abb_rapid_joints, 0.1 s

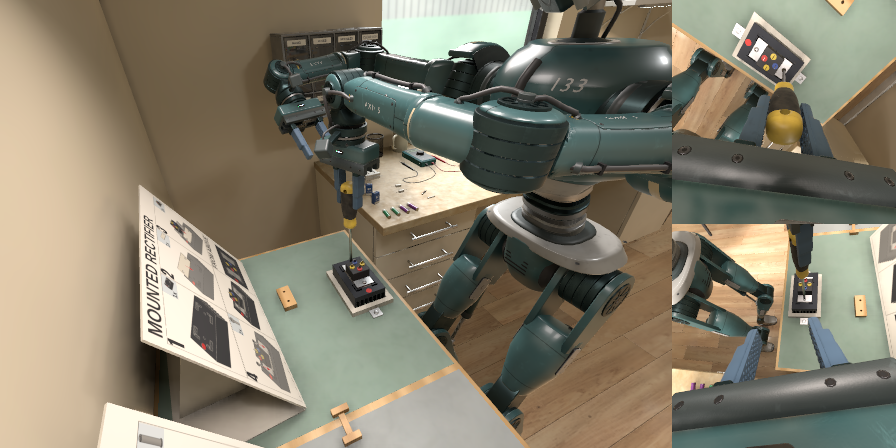R joints 113 72 -112 94 -36 86 -86, 406 -285 265, -19 70 -68, 97 25 -1, 54. L joints 95 -6 -87 77 94 -93 -72, 407 -120 213, 0 0 -100, 40 -91 0, 32. Torso joints 419. Base. Camera 647 416 528, -31 -79 -54, -92 39 -5
T_ROB_R: MoveAbsJ [112.6,71.9,-112.2,93.7,-36.4,85.6,-86.4], vmax, fine, tool0;
T_ROB_R: g_MoveTo 53.5;
T_ROB_L: MoveAbsJ [95.4,-6.2,-87.4,77.4,94.5,-93.2,-72.3], vmax, fine, tool0;
T_ROB_L: g_MoveTo 32.3;
Set_torso [418.7];
Set_base [0.0,0.0,0.0];

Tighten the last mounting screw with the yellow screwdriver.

T_ROB_R: MoveAbsJ [112.5,71.8,-112.3,93.7,-36.4,85.5,-86.5], vmax, fine, tool0;
T_ROB_L: MoveAbsJ [94.9,-6.1,-87.3,77.6,94.0,-93.1,-98.5], vmax, fine, tool0;
T_ROB_L: g_MoveTo 0.8;
Set_base [-0.1,0.1,0.0];
